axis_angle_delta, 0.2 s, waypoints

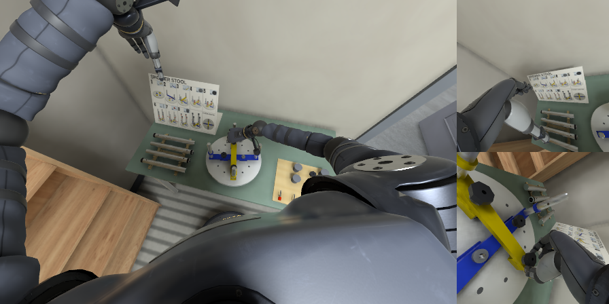R 532 -208 85, 37 -10 -93, 25 97 -1, 15, tips 14 26 124, 15 68 125, 6 43 73, -9 40 65, -21 40 59. L 603 25 539, 0 0 -100, -100 0 0, 96, tips 15 12 123, 21 -106 124, 4 -106 125, -13 -107 122, -28 -104 102. Base. Head -20 62. Camera 111 -22 820, 44 -16 -88, -34 -94 0

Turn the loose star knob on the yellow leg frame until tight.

right position: 0.0 0.0 0.0; rotation: 0.01 0.01 -1.00 8.2; gripper: 0.0; thumb: 0.7 4.7 -2.6; index: 0.9 -4.7 -2.9; middle: 0.0 0.0 -0.2; ring: 0.0 0.0 -0.3; little: 0.0 0.0 -0.2
left position: 0.0 0.0 0.0
head: 0.1 0.0
